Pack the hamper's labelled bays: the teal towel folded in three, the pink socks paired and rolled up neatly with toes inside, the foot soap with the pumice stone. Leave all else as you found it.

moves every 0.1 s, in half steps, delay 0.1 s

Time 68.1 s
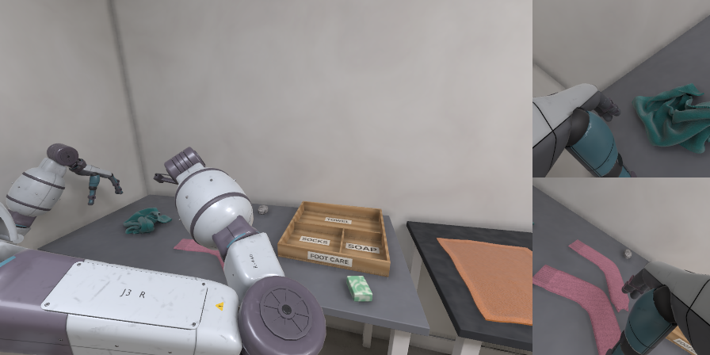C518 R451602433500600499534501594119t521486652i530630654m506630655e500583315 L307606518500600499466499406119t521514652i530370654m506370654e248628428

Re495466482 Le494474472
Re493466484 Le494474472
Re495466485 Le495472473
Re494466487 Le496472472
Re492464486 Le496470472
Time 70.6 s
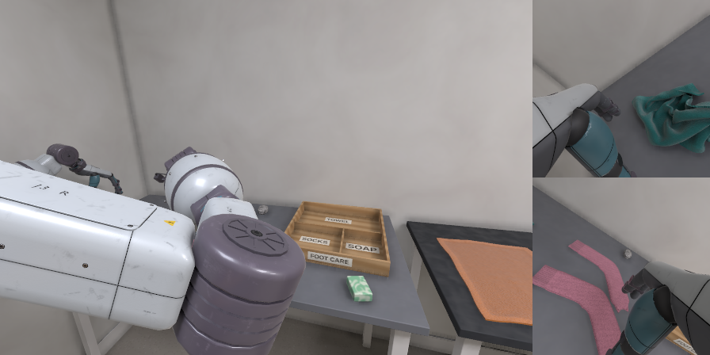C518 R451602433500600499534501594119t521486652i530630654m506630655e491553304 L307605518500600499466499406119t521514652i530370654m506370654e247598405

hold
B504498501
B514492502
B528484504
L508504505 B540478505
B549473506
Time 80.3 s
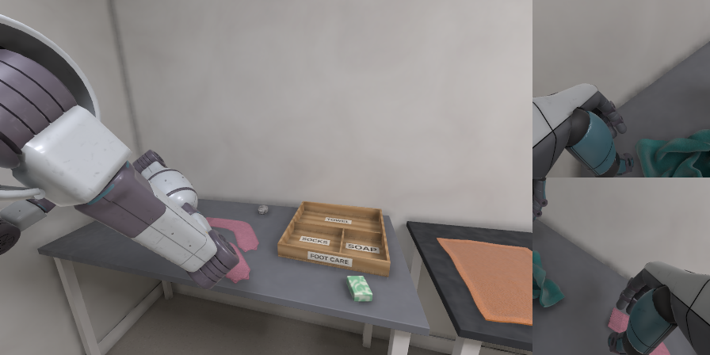C518 R396607501505599516527483595043t522526653i530589654m506590654e459604389 L330608547506599512460513409034t522469653i530415654m505413654e272602424

R469506511e482498514 L494502499504504498500m500499501
R466506512503500499500i500501500e482498514 L495504497503504499500
R466508512 L497504498506504499500
R472508511 L497506498
R479504508 L497504498503502499500
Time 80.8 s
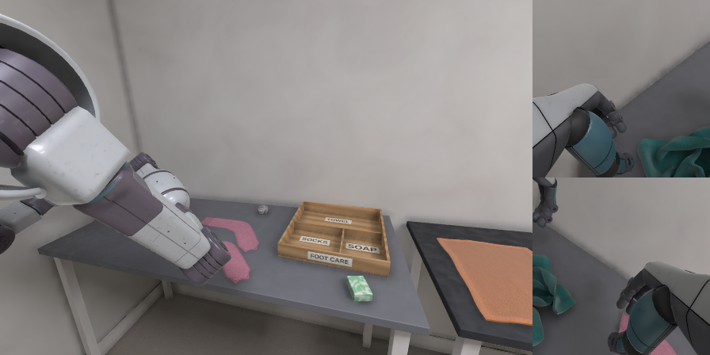C518 R388609504505598517527482595043t522526653i530590654m506590654e453604392 L329609547507599515458517411037t521471653i530413654m506413655e270602421

R487500506
hold
hold
R496504502499500502500 L501504503
R476524523493506503500 L506530513494500501500
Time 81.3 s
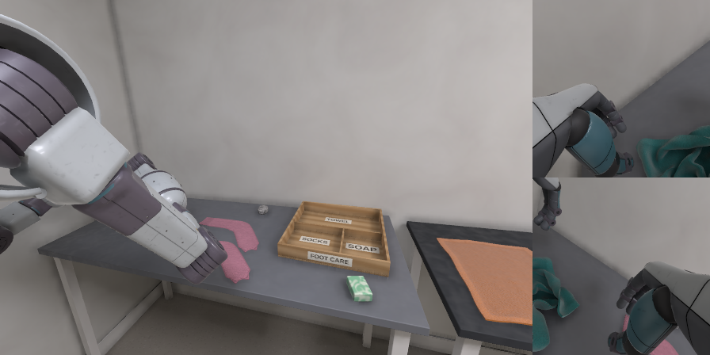C518 R387609505505598517527482595043t522526653i530590654m506590654e451604393 L329609547507599516457517411037t521471653i530413654m506413655e269602421

R452546546491512504500 L511560524490500505500
R438560558488516504500e419494546 L516578531486502508500
R435562558488516504500e416488547 L515578533486502508500
R438560558488516504500e421480547 L512572529487500506500
R440556554490516505500e444464559 L512566522491500504500
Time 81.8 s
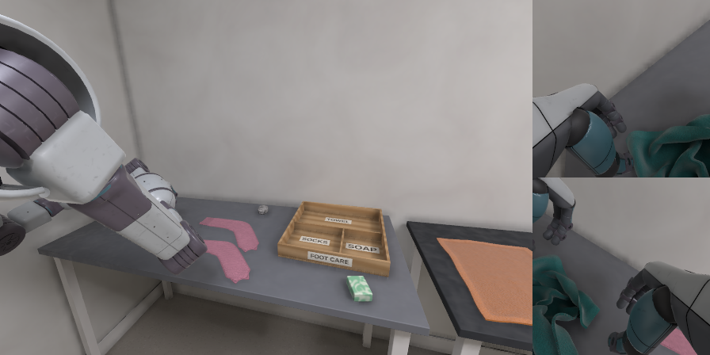C518 R372624518503600506540494592043t522526653i530590654m506590654e431602404 L332627554502600504456504410037t521471653i530413654m506413655e276601428

R452558543492514505500e475454560 L509562515493500503500
R467562534495510504500e497456550 L507558511496500502500
R483560520e511468531 L505548508499500502500
R497554505499502502500e518482516 L503546499
R503534499e516494505 L499528497
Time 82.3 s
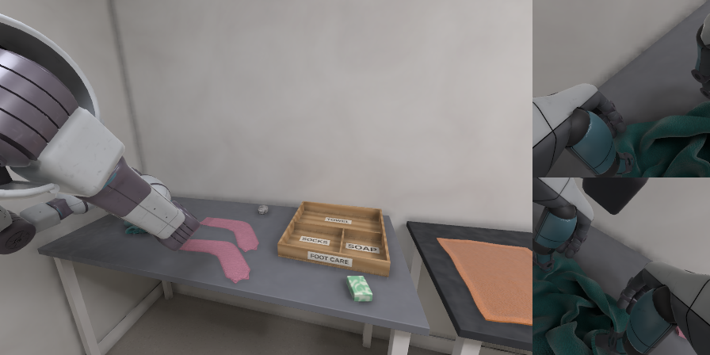C518 R364639525501600500547500588043t522526653i530590654m506590654e429593415 L334642556500600500456500410036t521470653i530413654m506413655e281602429

hold
R500504500
R499502502 Lm500500499
Lt501502500
hold
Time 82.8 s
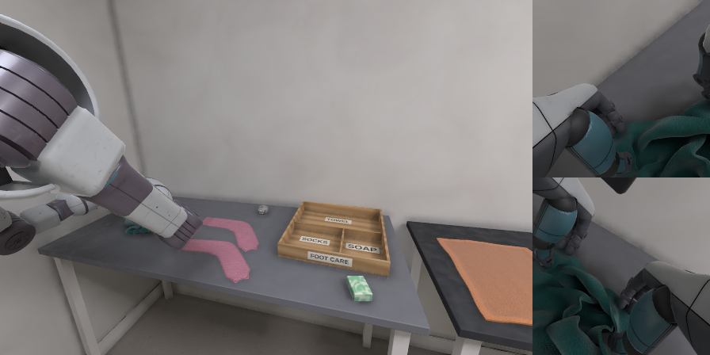C518 R364641524500600500547500588043t522526653i530590654m506590654e430593415 L334642556500600499456500410036t521470653i530413654m506413654e281602429

R500498504 Lt501503500
Lt501503501
Lt501499500i500502500
Lt501494499i500505499m500502500
Lt501489498i500507498m500503499
Li500506499
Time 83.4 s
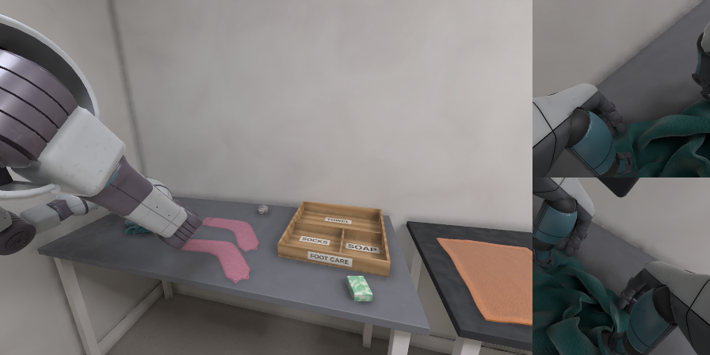C518 R364640525500600500547500588043t522526653i530590654m506590654e430593415 L334642556500600499456499410032t521468652i530417654m506414654e281602429

L499510502t501494500i500503500m500502500
Lt500500501i500499501m500500501
Lt500502501m500500501
Rt500502500i500498500m500497500 Lt500498500i500501500m500502500
R500502504t500505500i500496500m500495500e507492507 L501508503t501491498i500506498m500504499
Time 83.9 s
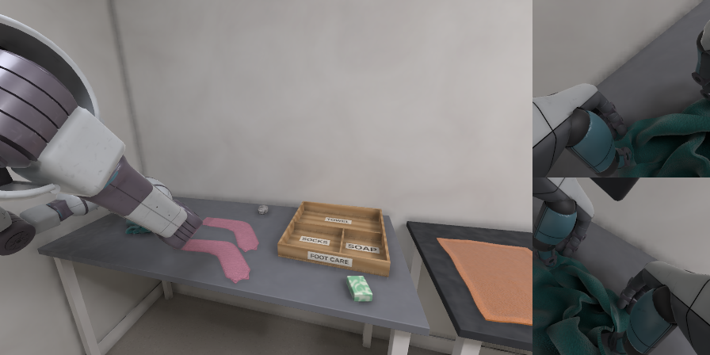C518 R364640525500600501547499588040t522527653i530589654m506588654e430592415 L334642556500600500456500410021t522461652i530421654m506417653e281602429

R501502506i500496500m500495500e513486513 L501506503t501487497i500509498m500506499
Rt500504500i500496500m500495500e515484514 Lt501488497i500508498
Rt500504500i500496500m500495500 Lt501492498i500505499m500504500
Ri500496500m500495500 Li500505499m500503500
Rt499504500i500496500m500495500 Lt501494498m500503499
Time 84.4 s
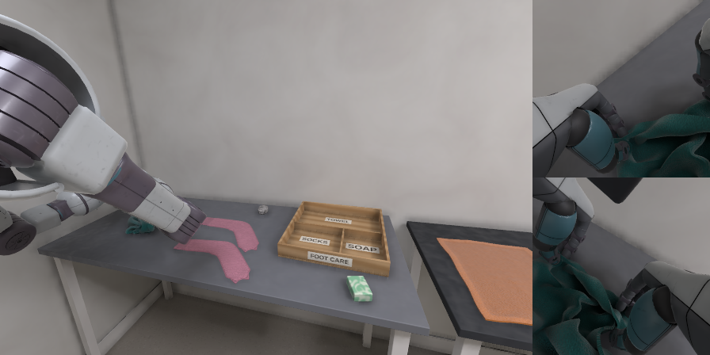C518 R364640525500600501547499588028t522533653i530583654m506581655e432590418 L334642557500600500456500410006t522452650i530428652m506423653e281602429

Rt499504500i500496500m500495500 Lt501493498i500506499m500503499
Rt500504500i500496500m500495500 Lm500503500
R500502500t500504500i500495500m500495500
Rt500504500i500495500m500495500 Lt501492498i500507498m500503500
R498500499t500504500i500495500m500495500 Lt501491498m500503499
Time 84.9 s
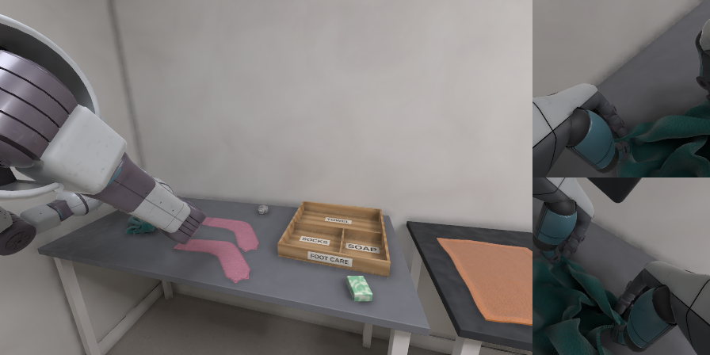C518 R364640525500600501547499588015t521539653i530576655m506573655e432590417 L334642557500600500456500410004t522452650i530428653m506425653e281602429

R498500499t500504500i500495500m500495500 Lm500503499
Rt500505500i500495500m500495500 Lt501490497i499508498m500504499
Rt500505500i500494500m500495500 L498506499
Rt500505500i500494500m500494500
Rt500506500i500493500m500494500 Lt501489497i500509497m501504499
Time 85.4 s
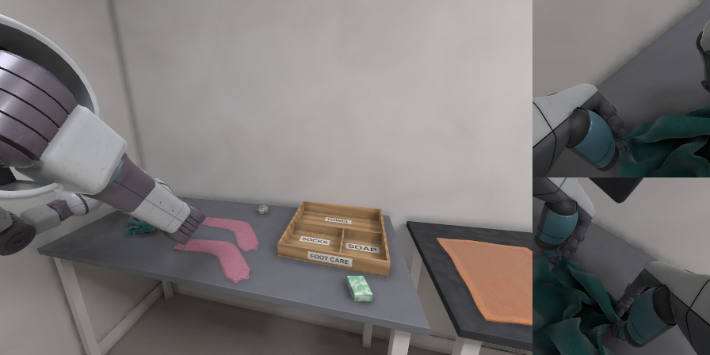C518 R364640525500600501547499588003t522543654i530570655m506566655e432590417 L334642557500600500456500410003t522451651i529429653m505427653e281602429

Rt500507499i500492499m500495499 L497506498
R500496500t500505499m500498499e507494504 L498500496
R499482497t500513496i500490496m500495498 L498486496t501489496i500510497m500504499
R502462497500498500500t501521493i499486494m500493496 L495466492
R506440494500496500500t502524491i499484493m501492496 L492438486502498501500t501488496m500504499
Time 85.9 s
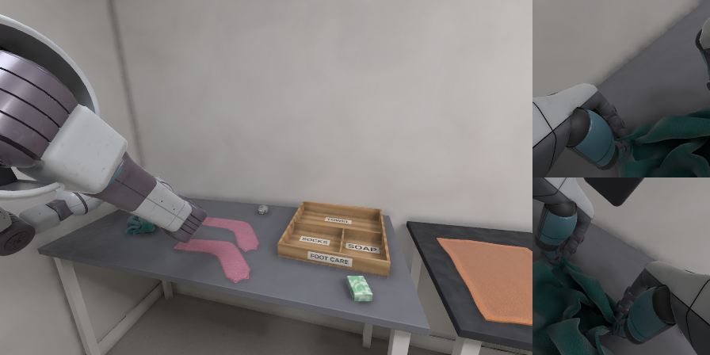C518 R364637525500600501546499589000t522545654i530566656m505561655e434589418 L333639556500600500456500410002t523451651i530429654m506428653e280602429

R510422492501494498500 L486422477502496501500m500504499
R514414490503490499500t502523492e535476512 L481416467501492498500i499510497
R518412490501488498500i499484494e542472512 L473418460501490498500m500504499
R521412492500486500500e539472513 L471418456500490500500i500511496
R516412489500486500500e535474512 L471418456500490500500t501486496i500511496m500504499
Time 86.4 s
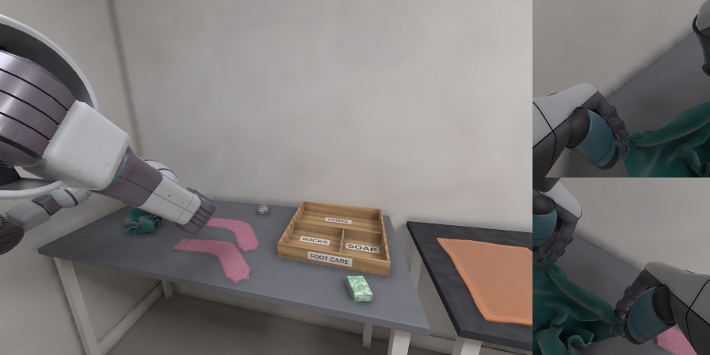C518 R368614522501600503538497593000t522545654i530566656m506561655e443583421 L328617547501600502462502407002t522452652i530429654m506429653e272601425

R516412486504488498500e533472511 L471418456501490498500t501486495
R510410480507492497500e529474511 L472416454501490498500m500505498
R506410475507494497500e524476510 L473410457504492498500t501486495i499512496
R499414468509496496500e517478511 L477414455507496497500
R495418464512498496500e512480510 L480414457512498496500
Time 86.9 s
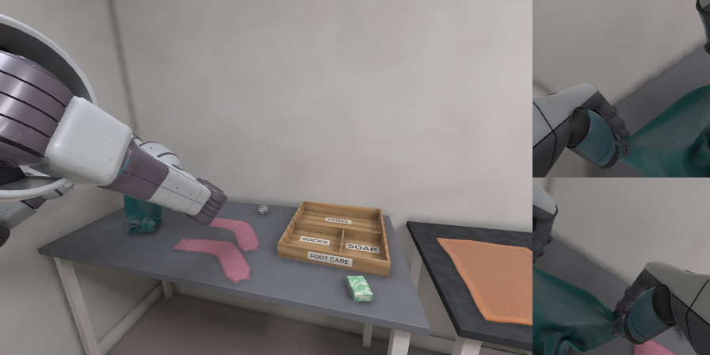C518 R370591517502600509531490595000t522546654i529566656m506561655e450577423 L321595536502600507469507405001t522451652i529429655m505429654e264599421

R492418460513500494500e509480513 L480410457515500495500
R488424455513500494500e504482512 L481412455515500495500
R485430448513500494500e500484512 L479416451515500495500
R484436443510500495500e498486511 L477424443512500496500e480500476
R481450436508500495500e495490508 L475436437509500496500m501505498
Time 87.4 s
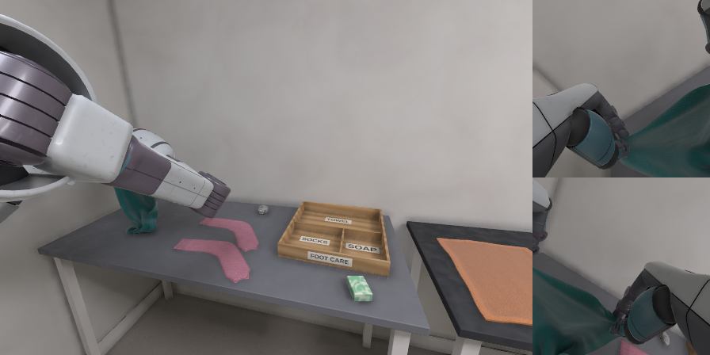C518 R367571505506597522529477593000t522546654i529566656m506561655e452573426 L317573523506598521470522407001t522451652i529429655m505430654e258599416

R480462431507500497500e490496508 L475450430507500497500t501486495
R480474433e490496508 L474466432506500499500
R482488449e498486511 L479484447
R485492464e524436529 L484492462
R490498470e550388545 L487498468
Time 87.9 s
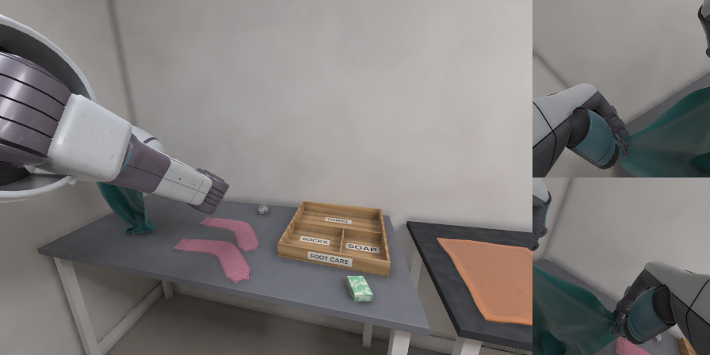C518 R361564489507596526529473592000t522546654i529566656m506562655e452567429 L311564507508596526470527408001t522451652i529429655m506430654e253600407

R495500471e547384541 L489500469
R489500460e532388536 L484498457
R481500441e519368541 L475498437
R479498435e508366540 L472500431
R483500444e496396528 L478502441
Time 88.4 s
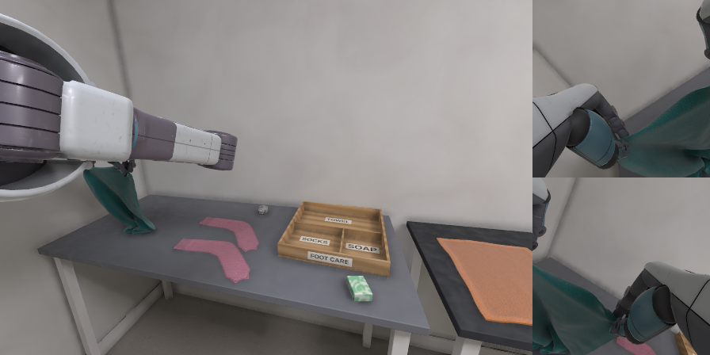C518 R358564478508596526529472592000t522546654i529567656m506562655e460535440 L307564495508596526470527408001t522451652i529429655m506430654e250602396

R491502466e492438516 L487502464
R499502487e496472507
L497502501
hold
hold
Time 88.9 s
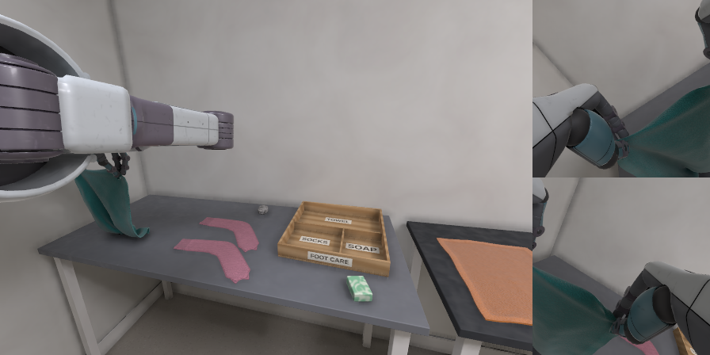C518 R357564474507596525529474592000t522546654i530566656m506562655e460527442 L306564490508597525470526408001t522451652i529429655m506430654e249603392

L497500501
hold
hold
hold
hold
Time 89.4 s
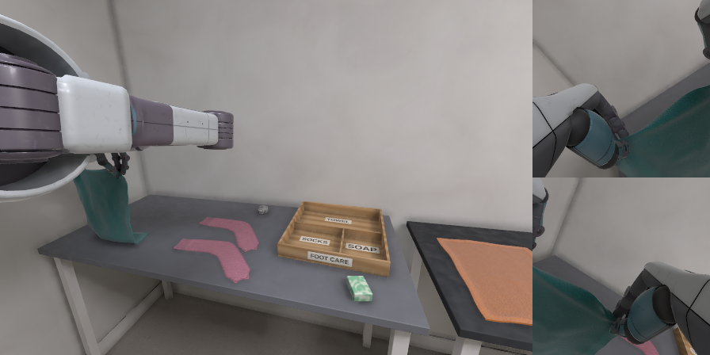C518 R357564473507597525529474592000t522546654i530566656m506562655e460527442 L306564490508597525470526408001t522451652i529429655m506430654e249603392

hold
hold
hold
hold
hold
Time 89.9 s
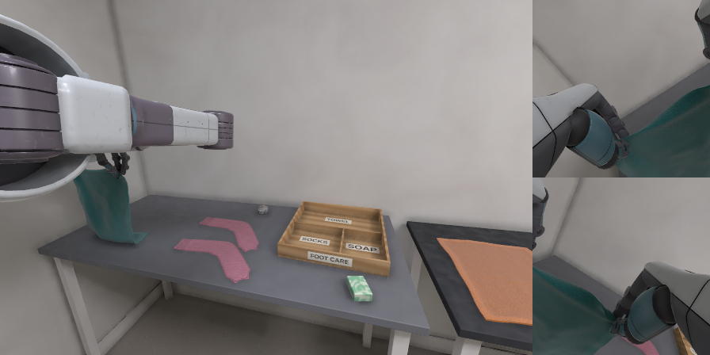C518 R357564473507597525529474592000t522546654i530566656m506562655e460527442 L306564490508597525470526408001t522451652i529429655m506430654e249603392

R504510512e504482500 L501510513498500499500
R508518524e511482497 L506518525497500501500
R513528539497502501500e517496492 L511528540
R518538551494500501500e521510489 L515538552497500501500
R522550563494500501500e525516487 L518550566494500501500
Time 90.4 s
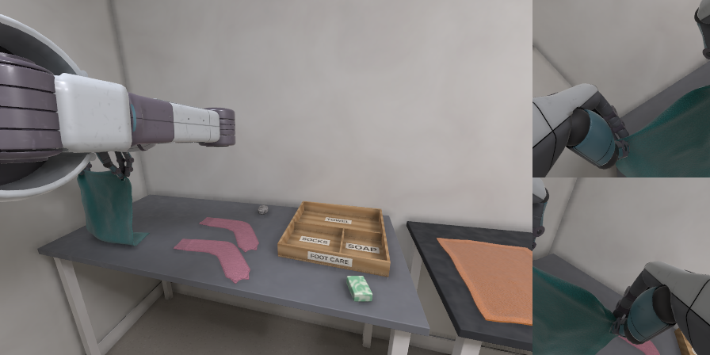C518 R359569480508597523529475592000t522546654i530566656m506562655e462526441 L308569497507597523470524408001t522451652i529429655m506430654e251603395

R525558573494500501500e525522487 L520558574494500501500
R527562578493500503500e523524486 L522562578496500502500
R528568576493500503500e518526486 L522568575496500502500
R525570573495500504500e513526487 L523568573493500503500
R526570571495500504500e509526489 L522570570493498503500
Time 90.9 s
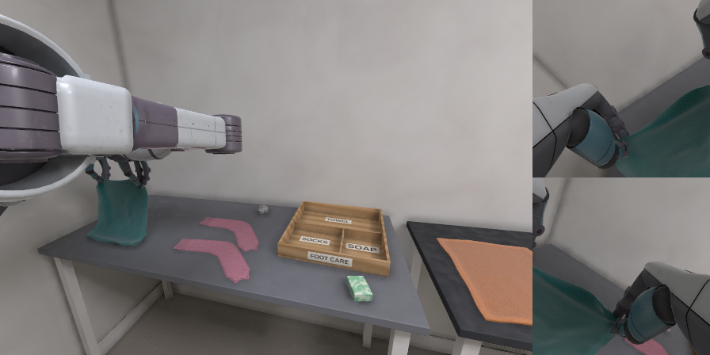C518 R365587500506598517530482594000t522546654i529566656m506561655e466531438 L314587517505599516470517406001t522451652i529429655m506430654e256604403

R525574570493500503500e505530492 L520572569494498501500
R525574570493500503500e500530493 L520574569494500501500
R525572570493500503500e497528493 L519572571495500504500
R525574570493500503500e494528494 L520574569495500504500
R526574571493500503500e488528497 L522574570494500501500
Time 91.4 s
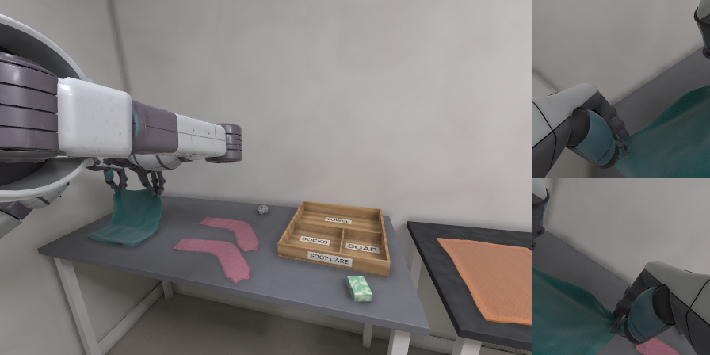C518 R370604516504599511530488595000t522546654i529566656m506561655e465539437 L319604532503599510470511405001t522451652i529429655m506430654e265605412

R526572571493500503500e484526499 L521570572494500501500
R526570571495500504500e480526502 L521568572493500503500
R525572573495500504500e475526503 L521570572495500504500
R528568576495500504500e469524504 L522568575496500502500
R527566574493500503500e464524505 L523566573496500502500t501485495
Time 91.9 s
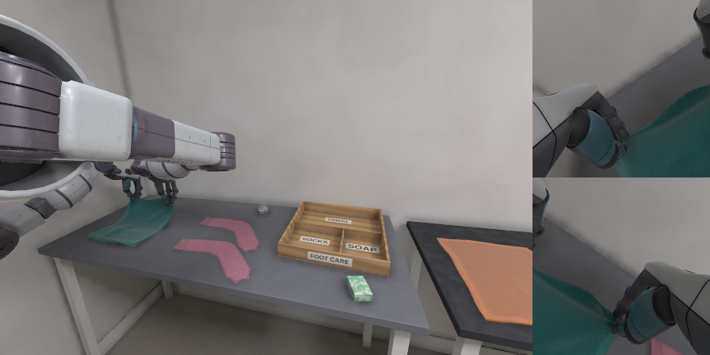C518 R376622534502600504530495595000t522546654i529566656m506561655e458545438 L325622550501600504469504405001t522451652i529429655m506430653e276603424

R525558565e464522505 L521558565496500502500
R521548553496500502500e466518505 L515548554496500502500
R517536541e472512504 L511534542i500513495
R512530526499502502500 L506528528
R506530506 L500530507500498500500
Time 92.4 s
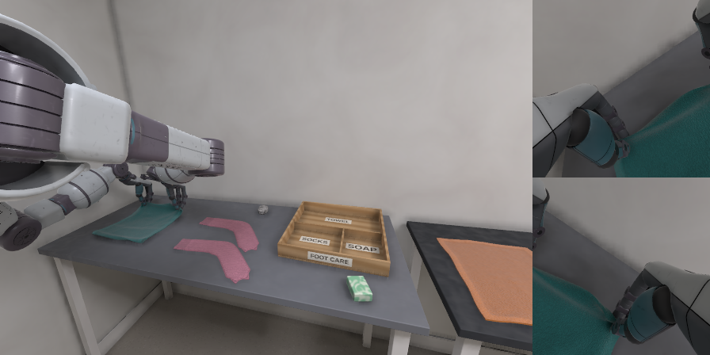C518 R380634547500600500531500595000t522546654i529566656m506561655e450549439 L329634563500600500469500405001t522451652i530429655m506430654e284600433

R501534491 L495536490
R498538485 L492540483
R498536485t501522492 L493538484i500512496
R501522494t501513495i500493497m499501498 L496524495t500493497i500506497m500499499
R504512505t500496498i500509499m499515500 L500510504t499508500i500493499m500490500
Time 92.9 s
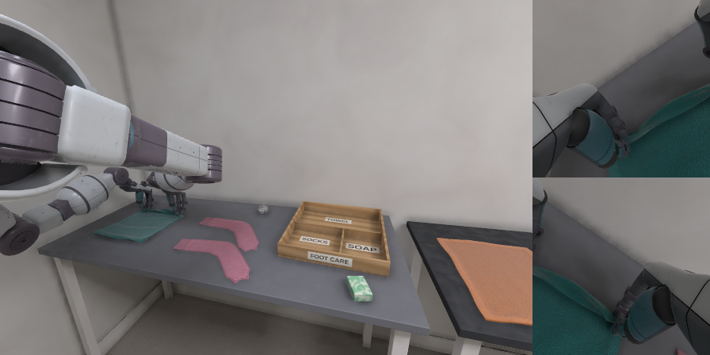C518 R379641544500600500531499595000t522546654i530566656m506562655e449553438 L328642560500600500470500405001t523451652i530429655m506429653e284603429

R507506511t499485499i500519499m500523500 L503504511t499518501i500485500m500484501
R506504513t499483500i500521500m500520500 L503504514t499520502i500484501m500486502
R503502514t499484501i500514500m500512500 L506502513m500492501
R503500514t500494500i500504500 L506500513
R504502512t500499500 L504502512t500502500i500499500
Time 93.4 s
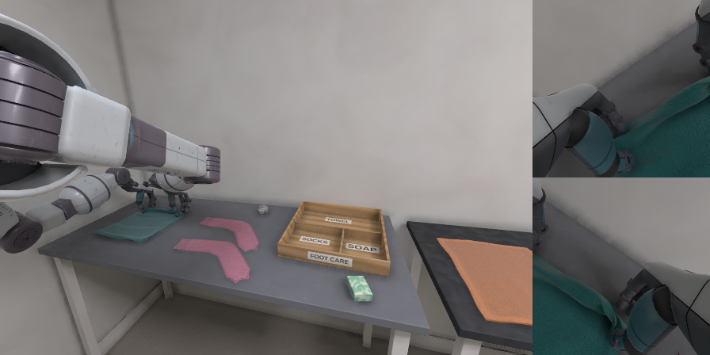C518 R381641547500600500531500595039t521528653i530588655m506586654e447553438 L329642563500600500470500405038t521471654i530413655m506413654e286602432

R504500512e495492504 L503500514
R506500513t500501500 L503502514m500499500
R504494509 L504496509i500501500
R498468492 L498470492t500499500
R491438473 L491438473
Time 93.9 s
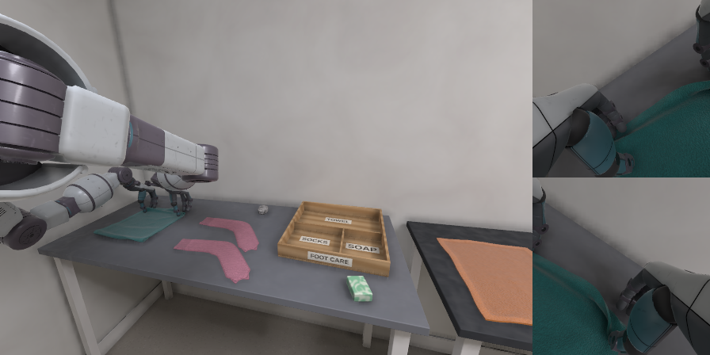C518 R381640548500600500531500595038t521529653i530587655m506587654e447552439 L330640565500600500470500405038t521472653i530413655m506412654e286601434

R485428453503500499500e550468496 L483426452503500499500
R478440434506500499500e549474493 L479440435506502499500m500501500
R476454426507500497500e547484489 L476456426506502499500
R476456426507500497500e540488489 L476456426507500497500
R474460425507500497500e532490490 L477460424507500497500
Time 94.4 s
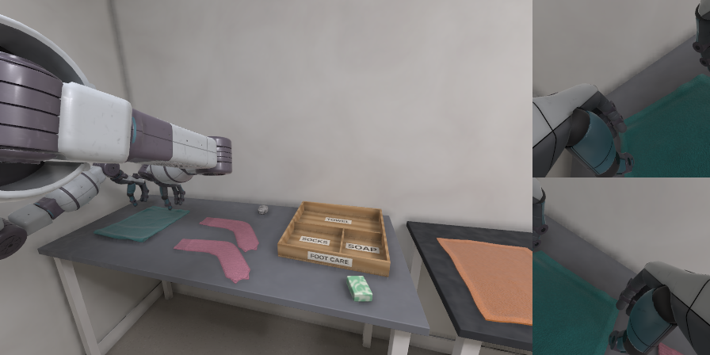C518 R376624533501600506531494595038t521529653i530587655m506587654e459546437 L324624549501600505469506405037t522471653i530414655m506413654e275605421

R477466427505500496500e526492493 L476464426507500497500
R485476453 L485476453
R495490482500500500500 L495492482
hold
hold
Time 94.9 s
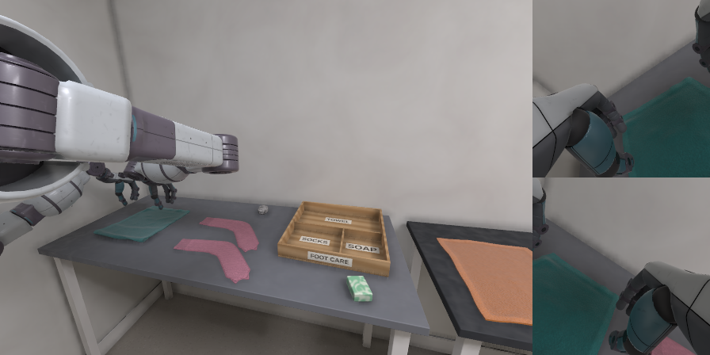C518 R373619523502600509531490595038t521529653i530587655m506587654e463545436 L321619539503600509470509405037t522471653i530414655m506413654e269607413

hold
hold
R498498496 L498498496
R499498494
R499500497
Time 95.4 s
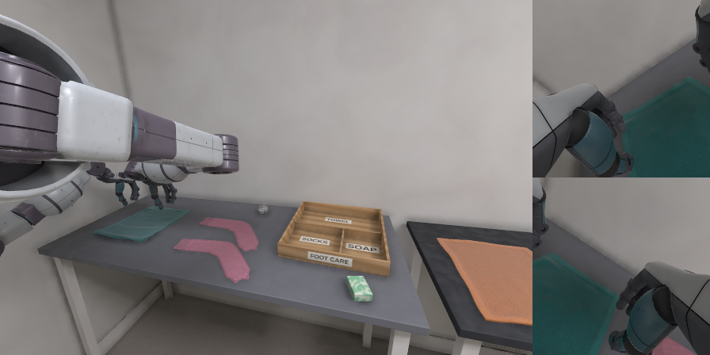C518 R373619522502600509531491595038t521529653i530587655m506587654e463545436 L321619539503600508470509405037t522471653i530414655m506413654e268607413

hold
hold
R500500500
R499518506497500501500 L497516508497502501500
R496554518492504502500 L491552525491504504500
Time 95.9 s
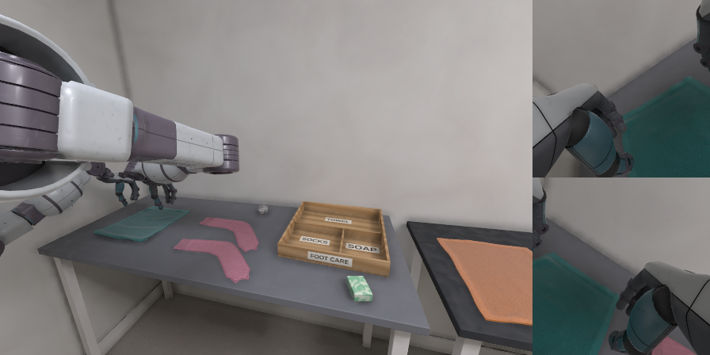C518 R373620523502600508531491595038t521529653i530587655m506587654e463546436 L321620540502600508469508405037t522471653i530414655m506413654e269606413

R491584525486506503500e456536503 L488580538488506504500
R491588525488506504500e458534502 L488586538489504503500
R494572517e468530499 L493574526494502501500
R498566503e478532493 L496566507
R501546498 L501548498
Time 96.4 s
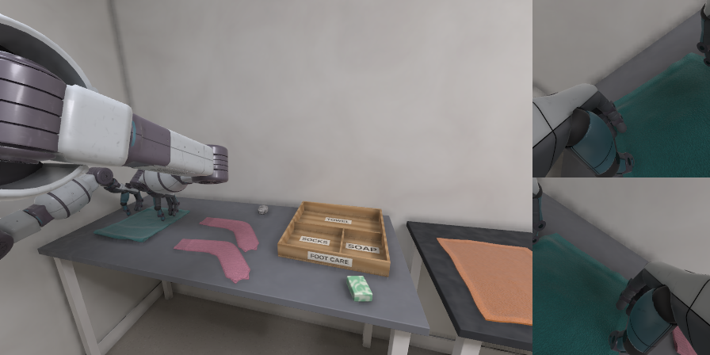C518 R371641527500600500534500594038t521529653i530587655m506587654e453555436 L318641546500600500466500406037t522471653i530414655m506413654e272605417

R502524497500500500500 L502522497
L501508498
R500506500 Li500499500
hold
Rt500502500i500496500m500497500 Lt500497500i500503500m500503500
R501504503t500504500i500494500m500495500 L501506503t500495500i500505500m500505500
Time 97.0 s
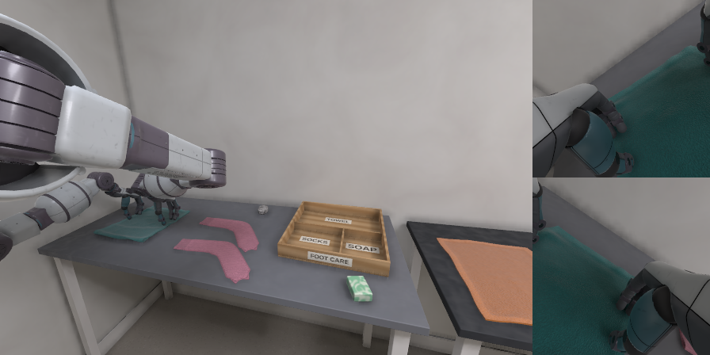C518 R371642527500600500534500594036t521529653i530587655m506586654e452556435 L319642546500600500466500406036t521470653i530414655m506414654e272606417

R501504506i500494500 Lt500495500
Rt500504500i500494500m500495500 Lt500495500i500505500m500505500
Rt500504500i500494500m500495500 Lt500495500i500505500m500505500
R500504500t500504500i500494499m500495500 Lt500495500i500505500
Rt500504500i500493499m500495500 Lt500494500i500505500m500505500
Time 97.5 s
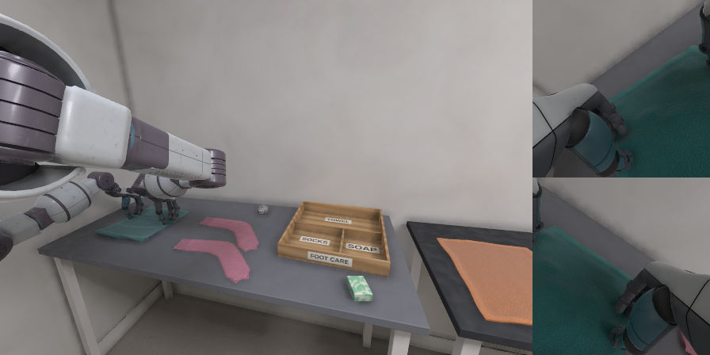C518 R371642527500600500534500594023t521534653i530577655m506578654e452556435 L319642546500600500466500406022t521465654i530422655m506422654e272606417

Rt500504500i500494500m500495500 Lt500494500i500505500m500504500
Rt500505500m500495500 Lt501494499i500505500m500504500
Rt500505500i500495500m500495500 L500506500t501493499i500506500m500505500
Rt500505500i500494500m500495500 Li500506500
Rt500505500i500494500m500495500 Lt500495500i500507500m500505500
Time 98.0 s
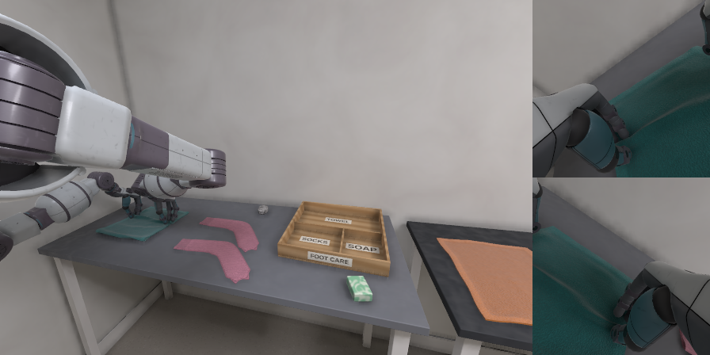C518 R371642527500600500534500594011t521540653i530571655m506571654e452556435 L319642546500600500466500406010t521459653i530428655m506428654e272606417

R501504498t500505500i500493500m500495500 Lt500495500i500507499m500505500
Rt500506500i500493499m500495500 Lt500494500i500508499m500505500
Rt500506500m500494500 Lt500496500i500507499m500506500
Rt500502499m500494499 Lt500498499m500506499
R500500500t500507498i500493498m500498499 L498502499i499502499m500507499
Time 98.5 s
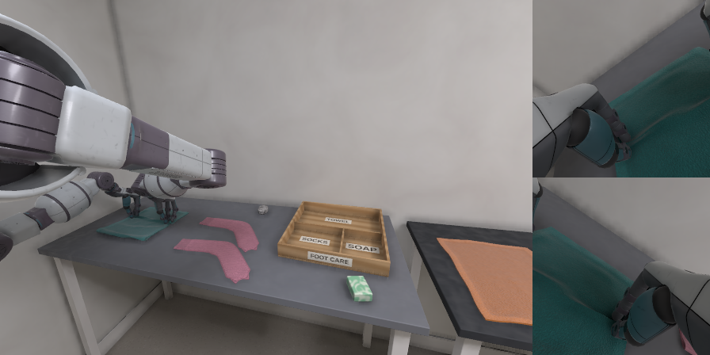C518 R371642527500600500534500594001t522543654i530565656m505564655e452556435 L319642546500600501466501406002t522457655i530435656m506433656e272606417

R500486500t501515496i499489496m501497498 L499488497t500488497i499507498m500503498
R499464497t501522493i499485494m501495497 L499466497t501480495i499511496m500504497
R499440497t502523492i499484494m501494497e516468508 L499442497t502473492i499514494m501506496
R499426494e518460509 L499426494
R497420493503500499500e518460509 L500418493500502500500
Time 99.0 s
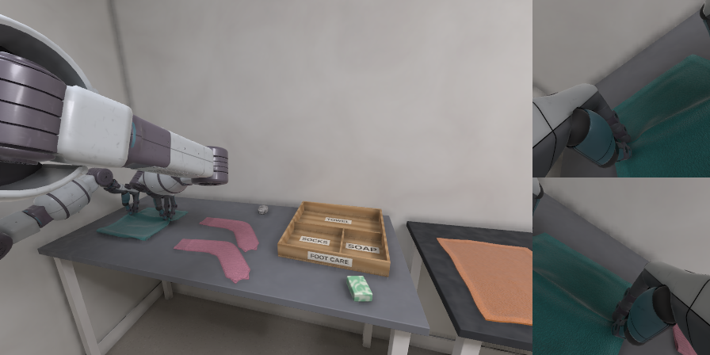C518 R371633527500600501534499594000t522544654i530563655m506563654e455551437 L319633546500600501466501406001t522456654i529435655m506435655e270604418

R497412493e518458509 L499410494503500499500
R497406493504500498500e517454511 L498404496504500498500i500517493
R497400493504500498500e515452510 L497402493504500498500
R497398493507500497500e514450508 L497400493506500499500
R497396493507500497500e512448510 L497396493507500497500
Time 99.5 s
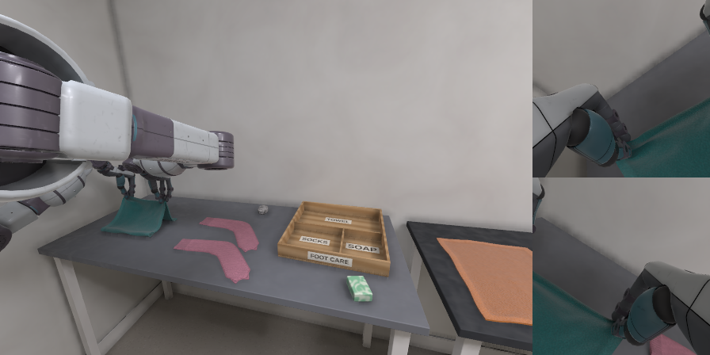C518 R370609525501600505534495594000t522544654i530563655m506563654e460539439 L318609544501600504466504406000t522456654i531435655m506434655e266600423

R496400491504500498500e511448509 L498398492507500497500
R495400492504500498500e508450510 L498400492504500498500
R496396495507500497500e506446509 L499396494506500499500
R497400493505500496500e505448508 L497400493506500499500
R498400492504500498500e503448507 L497400493505500496500
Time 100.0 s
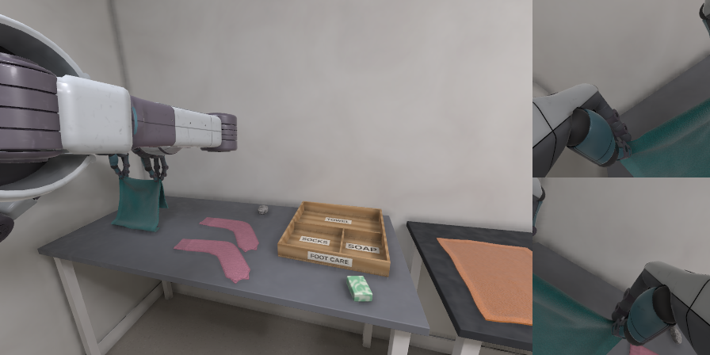C518 R369581524504599511534488593000t522544654i530563655m506563654e463525441 L318581543503599511466511407000t522455654i532435655m506434655e264593430

R497396493506500499500e503444507 L496396495505500496500
R497396493507500497500e501444506 L497398493506500499500
R497410493e498452503 L500410493506502499500
R498426496504500498500e498460503 L500426496
R499454497e499474502 L498452499501500498500
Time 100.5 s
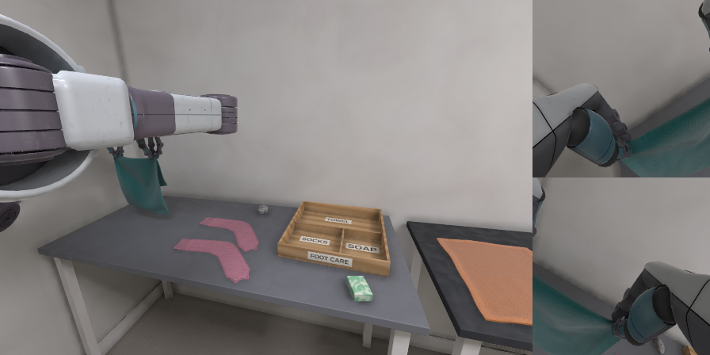C518 R369555522505599516534483593000t522544654i530563655m506563654e463512442 L317555541506599516466517407000t522455654i532435655m506434655e264584440

R499482497 L500482500
hold
hold
hold
hold
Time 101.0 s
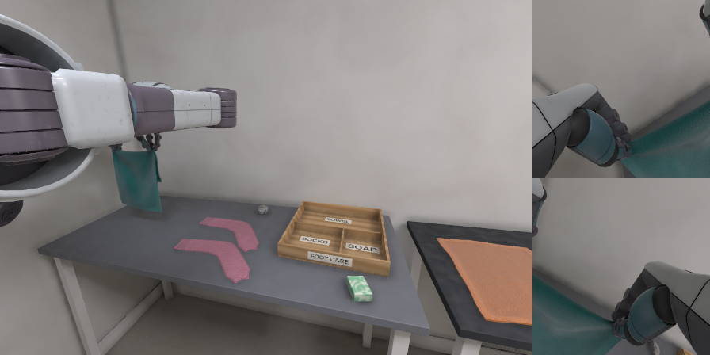C518 R369551522506598517534482592000t522544654i530563655m506563654e463511442 L317551541506599516466517407000t522455654i532435655m506434655e264583441

hold
R501502503 L500502500
R502504504
R502502501 L501502503
hold
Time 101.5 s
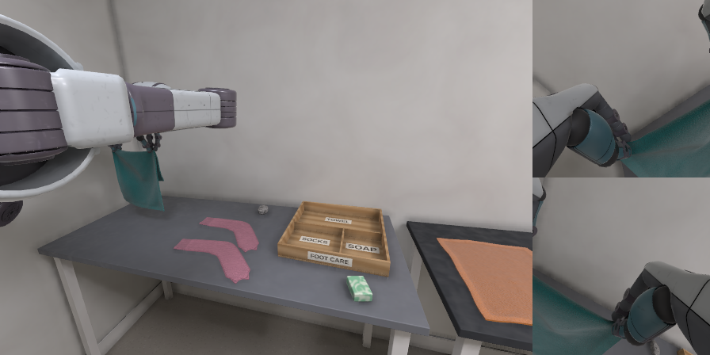C518 R369552522506598517534482592000t522544654i530563655m506563654e463511442 L317552541506599516466517407000t522455654i532435655m506434655e264583441

L500500500
hold
hold
hold
hold
